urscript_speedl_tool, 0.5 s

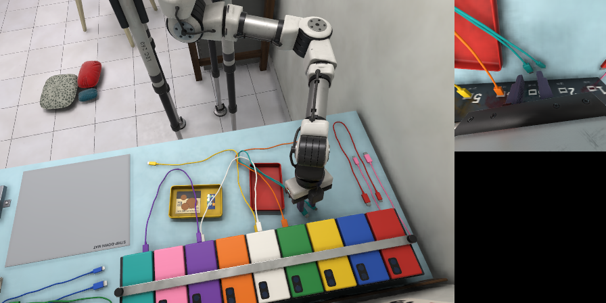R 190 744 191, 12 95 -29, 93 0 37, 27. Base. Camera 795, -4 90 44, 100 5 0

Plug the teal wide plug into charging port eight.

speedl(in_tool([0.005, -0.005, 0.033, -0.10, 0.00, -0.32]), a=5)
rq_move(176)
set_base([0.000, 0.000, 0.000])
